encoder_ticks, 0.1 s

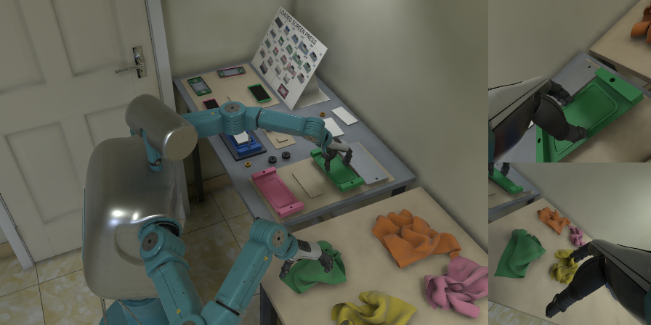R joints 140 84 -92 123 87 -86 39, 474 -370 194, 0 0 -100, 100 0 0, 96, tips 15 -12 123, 21 106 124, 4 106 125. L joints 107 10 -88 45 60 -67 53, 771 133 49, 1 0 -100, -98 -21 -1, 60, tips 15 -9 124, 21 -83 126, 4 -86 125. Torso joints 156. Base. Camera 163 -1114 1318, 15 72 -68, 97 -23 -2
3640,3002,1003,3443,3038,1070,2489,96,15,-12,123,21,106,124,4,106,125,3262,2157,1044,2560,2729,1282,2652,60,15,-9,124,21,-83,126,4,-86,125,156,0,0,2048

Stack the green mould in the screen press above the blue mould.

3640,3003,1003,3443,3038,1070,2490,96,15,-12,123,21,106,124,4,106,125,3265,2157,1046,2560,2731,1278,2649,45,16,-23,123,21,-74,125,4,-81,124,156,0,0,2048
